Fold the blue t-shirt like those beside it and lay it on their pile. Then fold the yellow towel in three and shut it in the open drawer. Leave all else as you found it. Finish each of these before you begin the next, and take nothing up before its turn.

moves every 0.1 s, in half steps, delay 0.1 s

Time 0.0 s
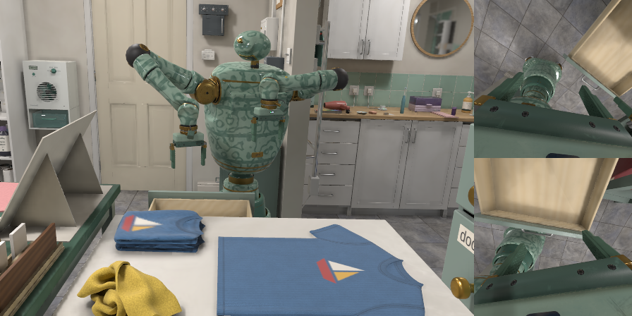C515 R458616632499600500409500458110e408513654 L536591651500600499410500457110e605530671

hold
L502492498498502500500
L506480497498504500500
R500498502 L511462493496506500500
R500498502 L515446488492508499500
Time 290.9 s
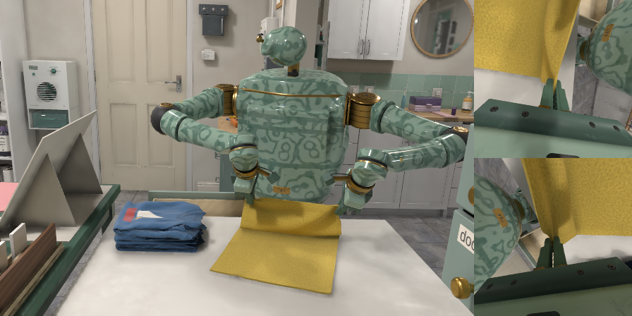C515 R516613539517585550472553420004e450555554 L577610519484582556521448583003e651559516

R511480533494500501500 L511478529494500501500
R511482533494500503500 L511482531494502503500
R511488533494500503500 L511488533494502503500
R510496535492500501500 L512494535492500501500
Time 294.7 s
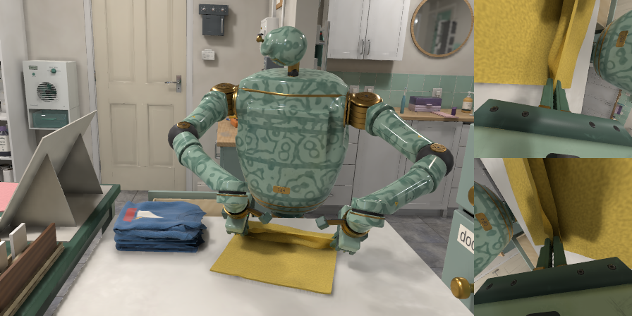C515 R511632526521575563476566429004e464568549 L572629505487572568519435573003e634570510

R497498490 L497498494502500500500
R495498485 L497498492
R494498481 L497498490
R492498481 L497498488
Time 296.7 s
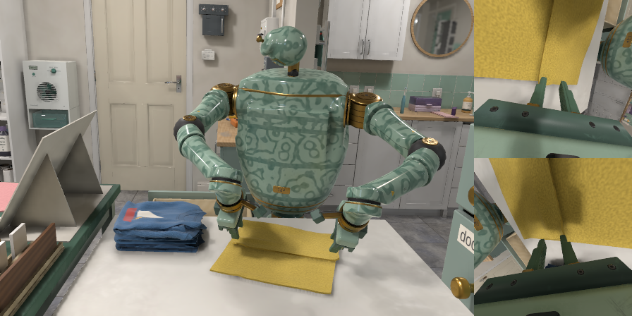C515 R505626510517584551473554420028e468563546 L568623492492580559522443580031e627566507

R490472477477500508505 L489474471476506500500
R489472475477500508500 L489474469476506500500
R491472475479500508503 L487474469476506498505
R489474475479500506500 L487476469476506498500
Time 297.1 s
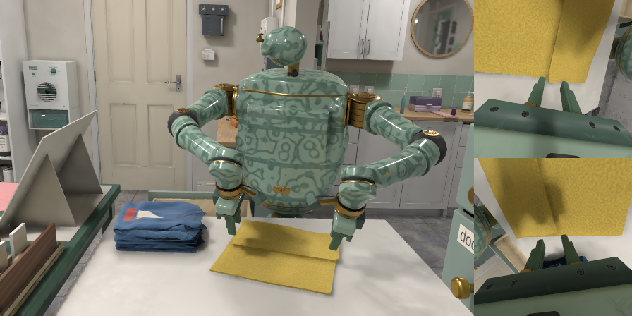C515 R503620505513592537471539413036e464558547 L566618485495589544525458587036e626560505

R489476473477500506500 L487478467476506500500
R489480471477500508500 L489482467474506499500
R489484469479500508500 L488486465474504499500
R489490469479500508500 L486490464474504499500
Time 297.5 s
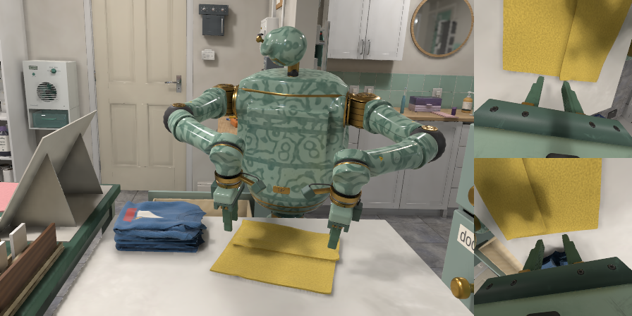C515 R500616498507597522469524408036e461554548 L564614478498596528528474592036e624557504

R487492467479500506503 L486494464476504500503
R487492467479500506500 L486494464474504499500
R487492467479500508503 L488494463474502501500
R489494471479500508500 L489494467478502502500
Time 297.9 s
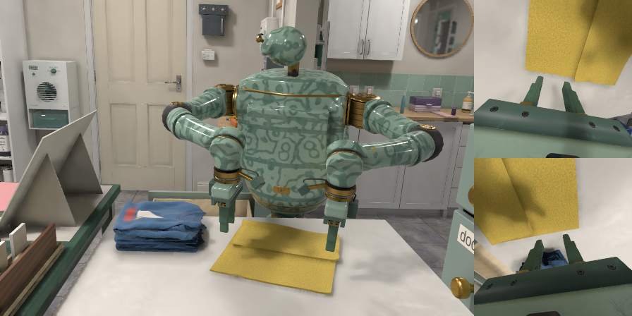C515 R498614491503600508468509406040e460553548 L561612470499599510531491595039e622556504

R491494473481500506500 L491496473480502500500
R492494481488500503500 L490496479484502498500
R493496487492500503500 L493496485488502499500
R497498494
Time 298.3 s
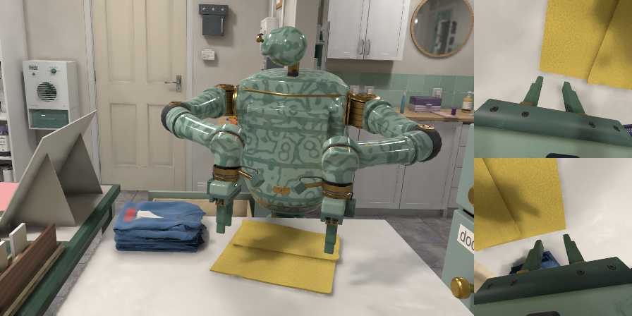C515 R496613486499600497468497405040e459553549 L559611464499600497532503595039e621556504

hold
hold
hold
R500504500 L500504500
R500512498 L498512498
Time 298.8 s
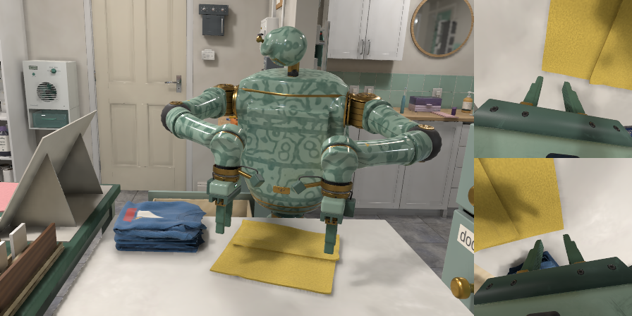C515 R495614485498600496468495405040e459553549 L559611464499600496532504595039e621556504

R498520498502500498500 L498520498502500500500
R498526496502500498497 L498526498504500500497
R498532496502500498500 L496532496
R499536494502500498497 L496536496502500500497
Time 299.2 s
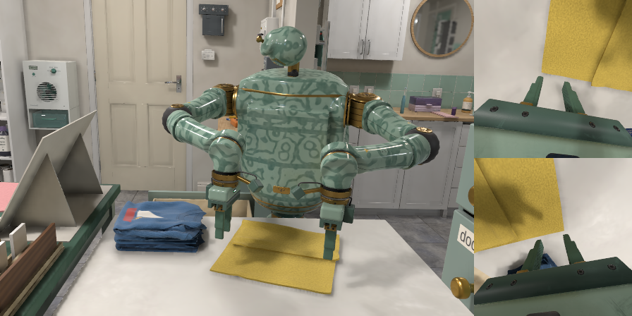C515 R495618485499600497468497405038e460555549 L558615463499600497532503595038e620559504

R497538494504500498500 L496536496504500498500
R497538494 L496536496
R496538496502500498500 L496538496502498500500
R498538496502500498500 L496538496502500500500
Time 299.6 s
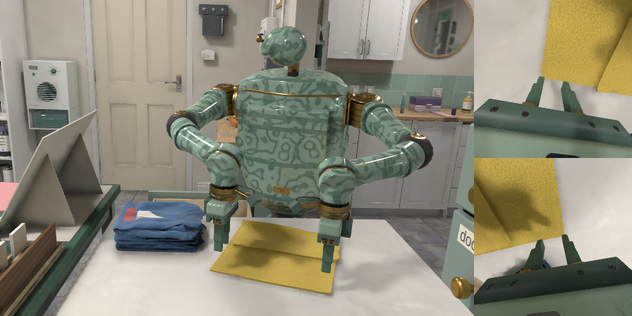C515 R494626483500600499468499405035e463560548 L557623462500600500532500595035e616563504

R498534496 L500534496
R500528496 L500528498500500500500
R500522498 L500522500
R500514500 L500514500
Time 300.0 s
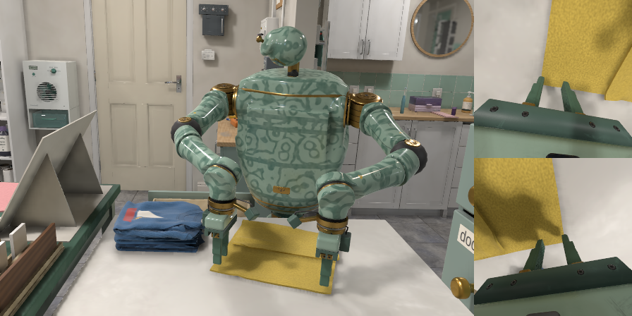C515 R494633482501600501468501405035e466565547 L557631461500600501532499595035e614567505

R500506500 L500508500
L500502502
hold
hold
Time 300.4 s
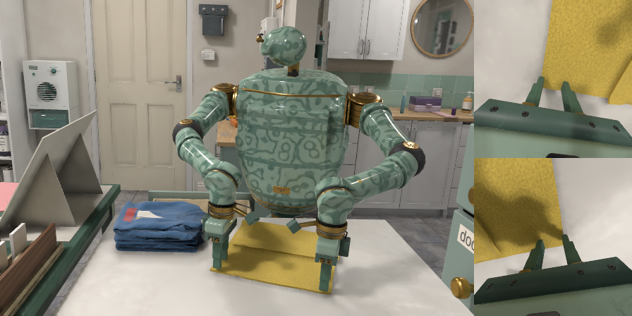C515 R494635482500600501468501405035e467566547 L557633461500600501532499595035e613568505

hold
R500502500 L500502500
R500504500 L500504500
R500506502 L500504502
R500504502 L500504502
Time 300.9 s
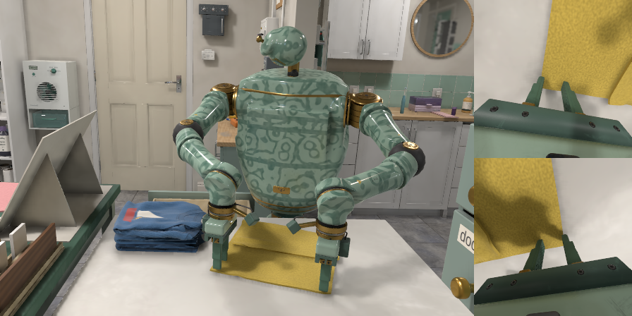C515 R494636482500600501468501405035e467566547 L557634461500600501532499595035e613568505

R500504502 L500506502
R502504500 L500506500
R502506500 L500504500500500500497
R500504500500500500496 L500504502500500500494
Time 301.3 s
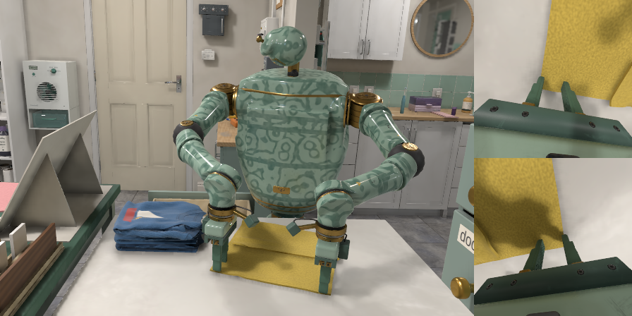C515 R494637482500600500468501405035e468567547 L557635461500600501532499595035e613569505

R500504500 L500504502
R500504502500500500497
R500504502 L500504502
R500504500500500500497 L500506502500500500497
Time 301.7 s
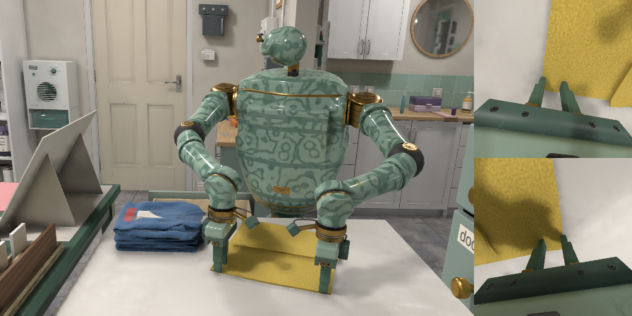C515 R494638482500600501468501405029e468567547 L557635461500600501532499595029e613569505

hold
R500504500500500500496 L502504500500500500497
R500506500
R500504500500500500496 L500506500500500500495
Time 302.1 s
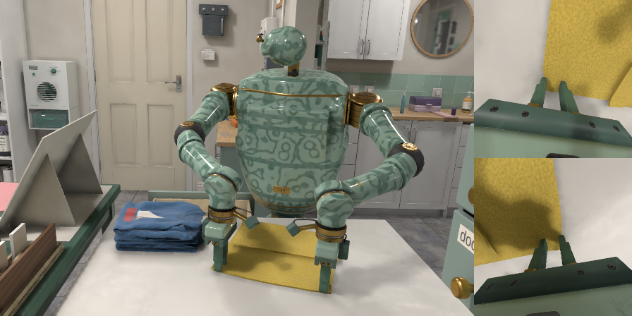C515 R494638482501600501468501405024e468567547 L557635461500600501532499595025e613569505

hold
R500506500500500500495 L500506500500500500496
hold
R500504500500500500496 L502504500500500500495
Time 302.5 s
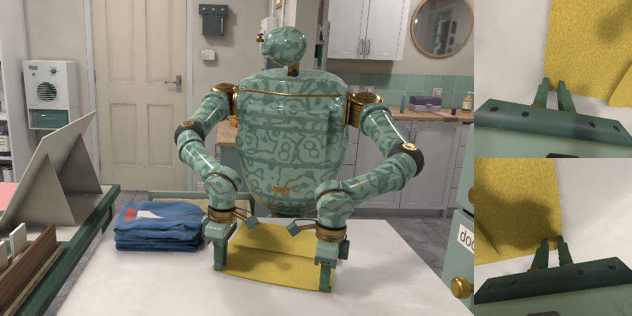C515 R494638482501600501468501405017e468567547 L557635461500600501532499595018e613569505

hold
R500504500500500500492 L502506500500500500493
R500504502500500500492 L500506500500500500493
R500506502500500500495
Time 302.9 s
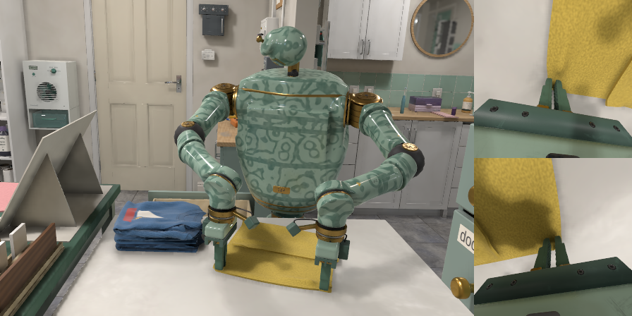C515 R494638482501600501468501405010e468567547 L557635461499600501532500595006e613569505

R500506500500500500495
hold
hold
hold
hold
R500504500
hold
hold
R500506500
hold
hold
hold
hold
R500504500
hold
R500506500
hold
hold
hold
hold
hold
hold
hold
R500504500
hold
R500506500
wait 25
L500500500
hold
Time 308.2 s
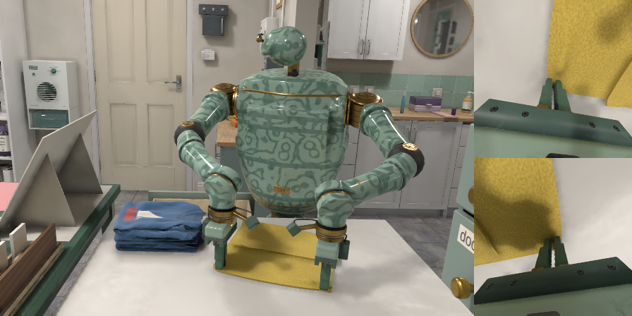C515 R494638482501600500468501405007e468567547 L557635461499600501532500595006e613569505

hold
hold
hold
L500500500
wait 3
L500500500500500500505
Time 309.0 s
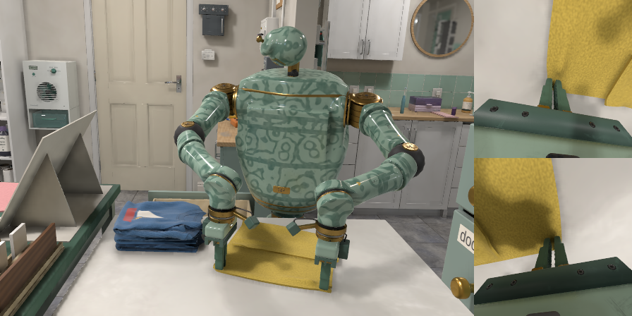C515 R494638482501600500468501405007e468567547 L557635461500600501532499595005e613569505

hold
L500500500500500500495
L500502500500500500495
L500502500500500500495
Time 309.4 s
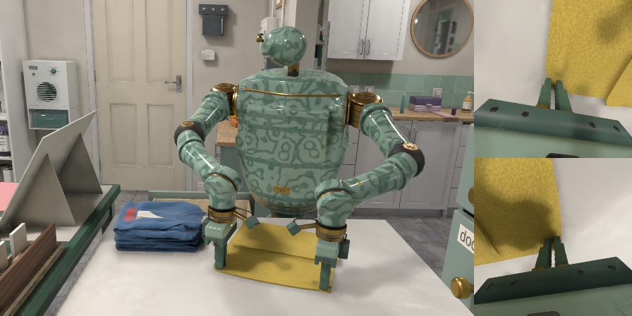C515 R494638482501600500468501405007e468567547 L557635461499600501532499595004e613569505

hold
hold
hold
L500500500500500500490
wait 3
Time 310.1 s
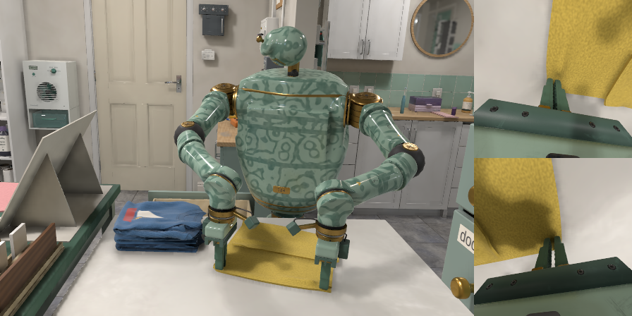C515 R494638482501600500468501405007e468567547 L557635461499600501532500595003e613569505

hold
L500502498
hold
hold
L500502500
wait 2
R500500500
hold
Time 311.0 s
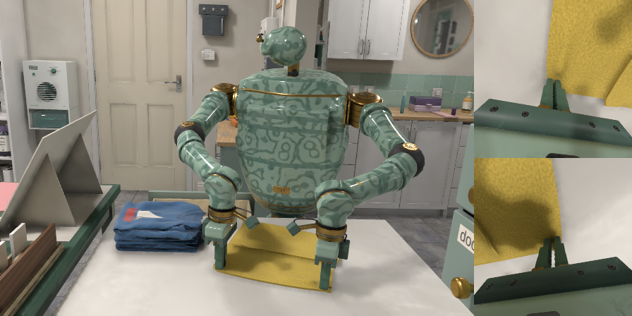C515 R494638482501600500468501405007e468567547 L557635461499600501532500595003e613569505

hold
hold
R500500500
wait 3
R500500500500500500506
hold
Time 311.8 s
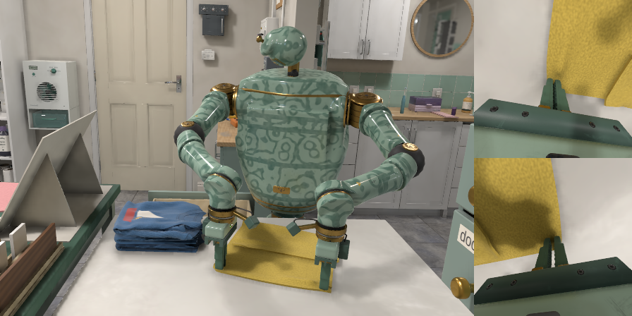C515 R494638482501600500468501405007e468567547 L557635461499600501532499595003e613569505

R500500500500500500493
R500500500500500500493
R500500500500500500493
hold
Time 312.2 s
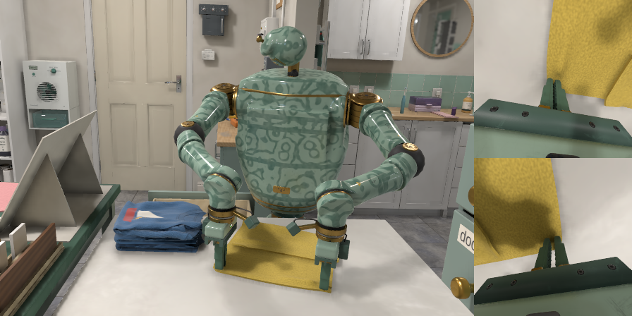C515 R494638482501600501468501405008e468567547 L557635461499600501532499595003e613569505

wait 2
R500498504 L502502502502500498500
R499496506502500500500 L502498502
R501488508506500499500 L504490504504500496500
R503478508508500499500 L505480509506502497500
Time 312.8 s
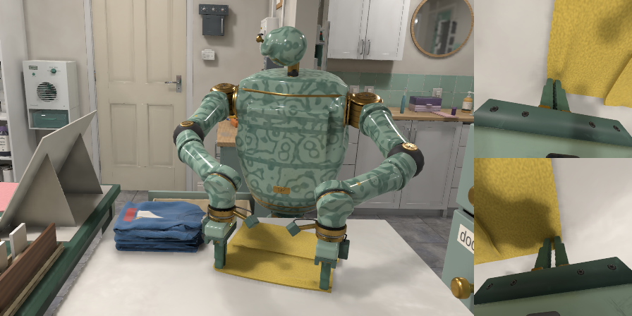C515 R494637483501600502468502405008e468567548 L557635461500600502532498595003e613569505

R503468510508500499500 L505470511508502497500
R503466512508500499500 L505466511511500495500
R504466517506500499500 L505466513
R504468517504500498500 L505468515504500496500
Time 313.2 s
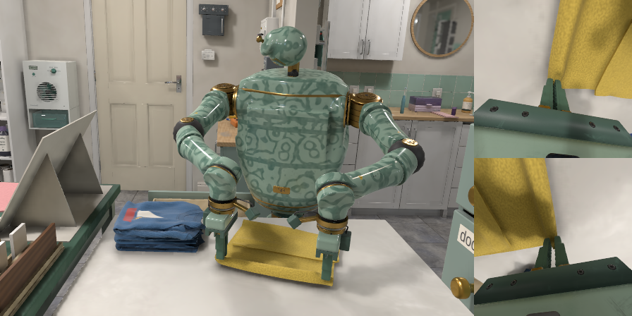C515 R495631485502600507468508405008e468564547 L558629463503600508532491594003e612566504

R506470521 L508468519
R506470521 L508468521502500500500
R506470521502500500500 L508470521502500500500
R506470521 L508470521
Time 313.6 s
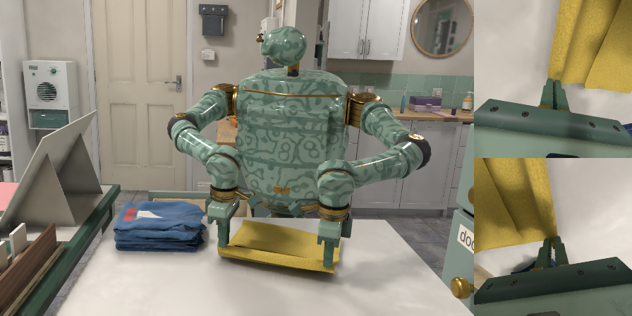C515 R496624488503600508468509406008e463561548 L559622467503600509532490594003e615563504

R506474523 L508470519
R506474523 L508472521
R507476525500500500500 L507474525500500500500
R509478527498500502500 L509478527498500502500
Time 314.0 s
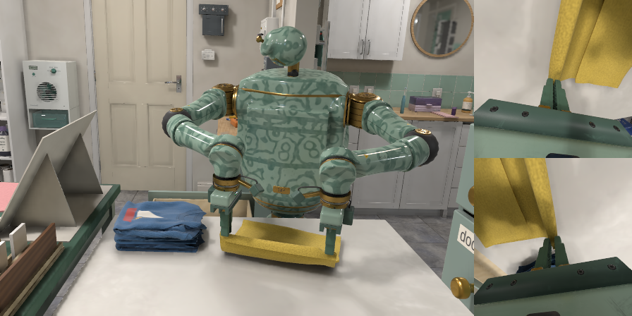C515 R498619493503600509468509406008e459558549 L561616471503600509532490594003e620559504

R511480529494500501500 L511482527496500504500
R509484531492500503500 L511484529493500505500
R509488531492500503500 L509486531493500505500
R509488531494500503500 L509486531493500505500
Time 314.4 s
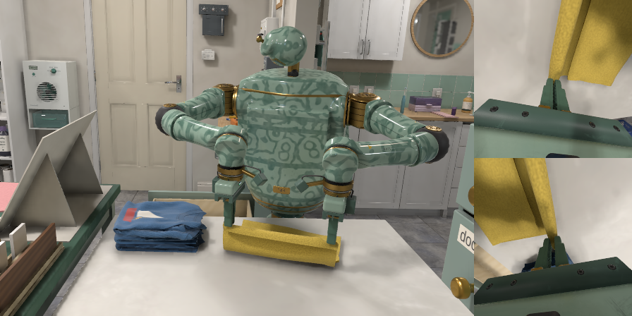C515 R500615499501600503468503405008e453555552 L563613478500600504532496595003e628557505

R509488531494500503500 L511486529493500505500
R511488529492500503500 L511488529493500505500
R509490527494500501500 L509488527493500505500
R507490525494500501500 L507490525496500504500
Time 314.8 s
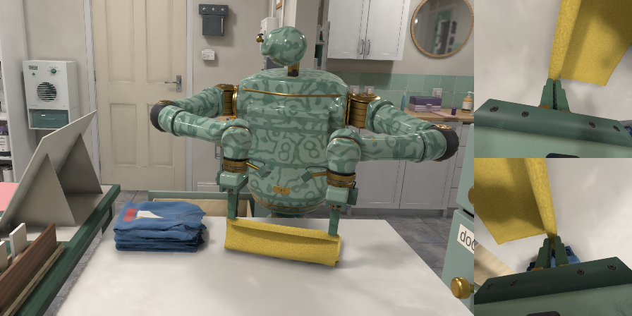C515 R502613505499600498468498405008e450553554 L565610483496600500532502595003e634556507

R506492519 L506492519498500504500
R505494513498500502500 L505494513498500502500
R503498508
R500500504
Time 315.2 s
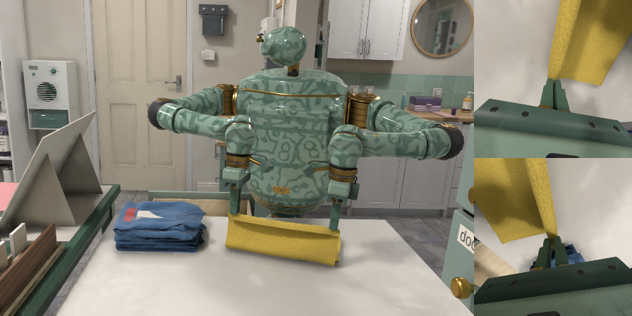C515 R503611508498600495468495405008e448552555 L566609486494600497532504595003e638556509

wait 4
L502498502
hold
hold
hold
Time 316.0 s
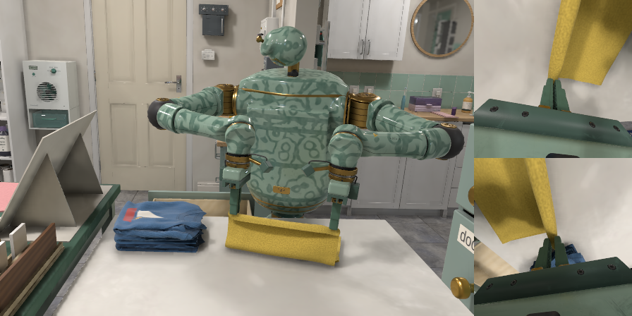C515 R503612508498600495468495405008e448552555 L566609487494600498532504595003e638556509

R502498504498500500500 L502496504498500502500
R503496510 L503494510496500504500
R506494517496500502500 L506494517496500504500
R508492523494500503500 L508494523495500506500
R507492527492502503500 L509492527493500507500
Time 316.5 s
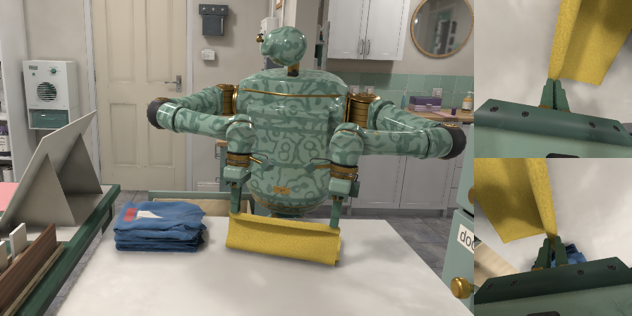C515 R504611510498600493468492405008e446551556 L566608489492600495532507594003e641556510

R509492529492502503500 L511492529491502507500
R511498529492500503500 L511496531491502507500
R511504529492500503500 L511504531493500507500
R509512529492500501500 L511510531495500508500
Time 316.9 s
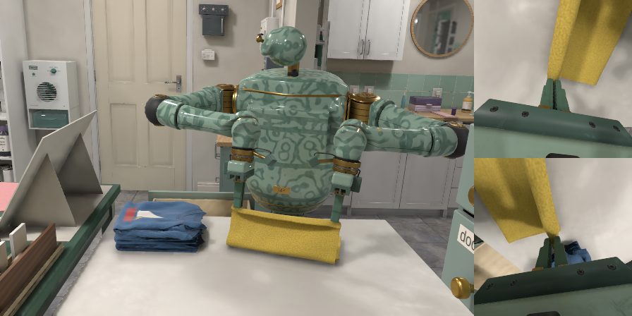C515 R505610515495599487468487406004e445549557 L568607494487599490532514594003e646556513

R509514529492500501500 L509514529495502508500
R509516529494500501500 L509516529495502508500
R509516527494500503500 L509516529495500508500
R509520527494500503500 L509518527493500507500
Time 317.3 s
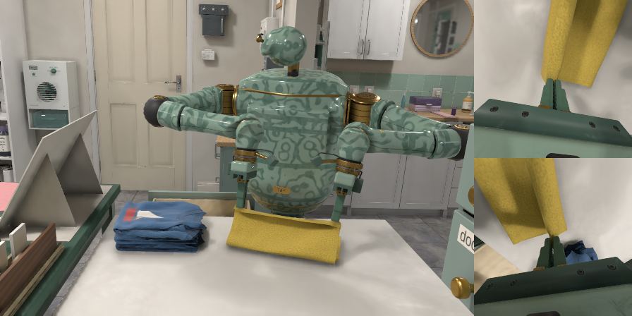C515 R507613521494598482468481407004e444550558 L570610500482597486532519593003e652558517

R509520527494498503500 L509520527495502506500
R507522525494498501500 L507522525495502506500
R508524521496500502500 L508524523495500506500
R508526521496500502500 L508524521497500506500
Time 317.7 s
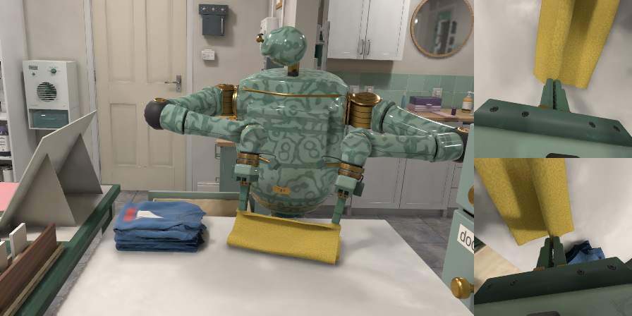C515 R509617527492597477469476408004e445553558 L572614506477596482532524592003e656561521

R508526521494500501500 L508526521497502506500
R506526521 L506526521495502506500
R506526519496500502500 L506526521495500506500
R507528515496500502500 L506526517497500506500
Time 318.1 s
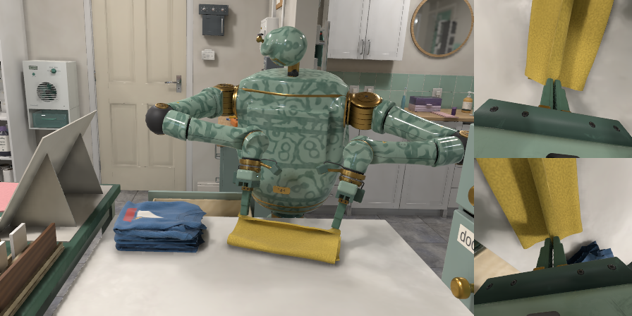C515 R511623532491596474469472409004e446557557 L573621510473594480531529591003e661564525

R507532515496500502500 L507528515498502504500
R505528513 L503526512498502504500
R503524510498500500500 L503524510
R501518506498500500500 L503518506498500502500
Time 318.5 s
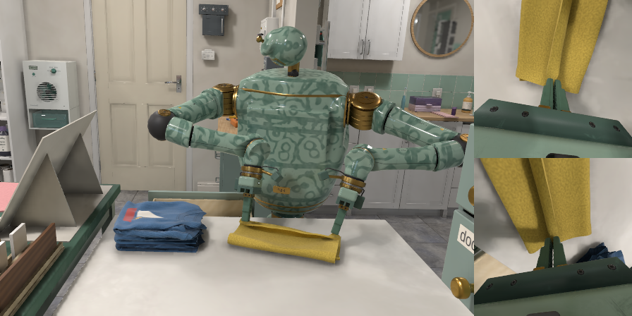C515 R512629534490595471469470410004e447561557 L574626513470593479531531590003e662566528

R502514504498500500500 L502512504
hold
R500500502
hold
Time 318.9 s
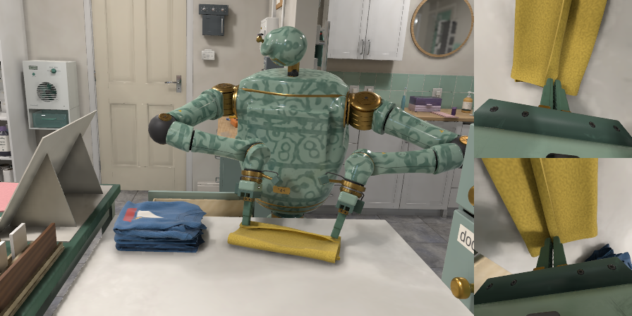C515 R512632535490595470469469410004e448564557 L574629514469593478531532590003e663567529

hold
L500500502
R500500500500500500504 L500500502500500500510
R500500500502500500500 L502500502502500498506
R500500502506500499517 L502500502506498497511
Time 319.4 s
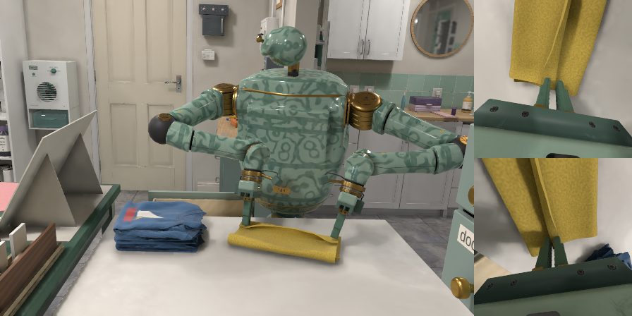C515 R512632535490595470469469410007e447564557 L574629514470593478531531590013e663567529

R500500504512500497500 L502500504511498495500
R501500506515500495507 L501500508513500491521
R505498513517500496500 L505498515515500490500
R506496521519500494503 L506494521517498490503
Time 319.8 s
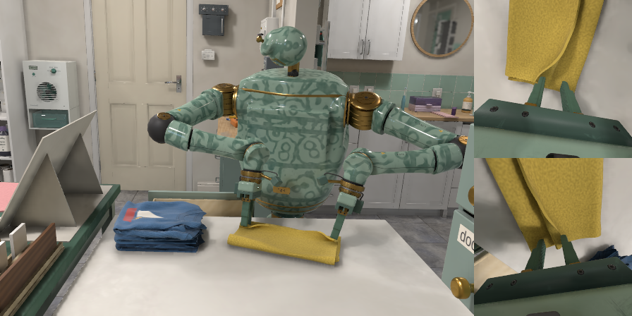C515 R512632536493597478469477408031e447563558 L575629515474595485532523592031e661567527

R507490525521500494500 L508490523517498490500
R506484523519500494500 L508484521517500488500
R504478517515500495500 L507478515513500487500
R501472508513500495503 L503472506509500489503
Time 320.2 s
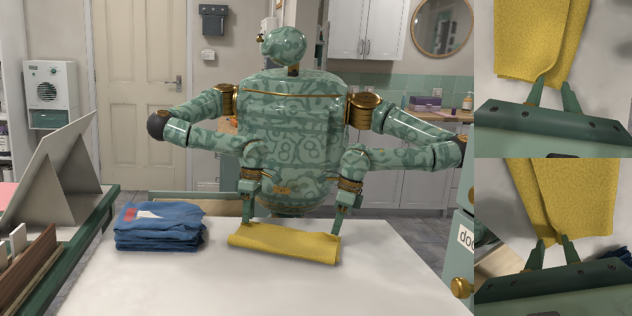C515 R514630540497600492468491406034e446561558 L576627519482598497532509594034e659566524

R500470500 L500470498507500493500
R499470492504500498500 L497470492505500494500
R497470490504500500500 L497470490503500494500
R497472492504500500500 L497470492
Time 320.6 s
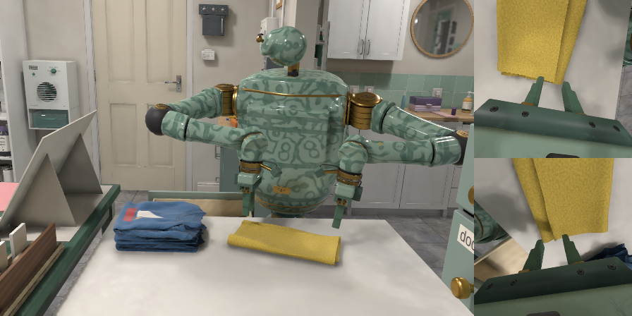C515 R514623540499600497468497405037e445557557 L576620519487599501532503595037e656563521

R497474494504500498500 L497474492502500496500
R497476494502500498503 L497478494502500496503
R497482494 L499484494
R498490498502500500500 L498488496500500498500
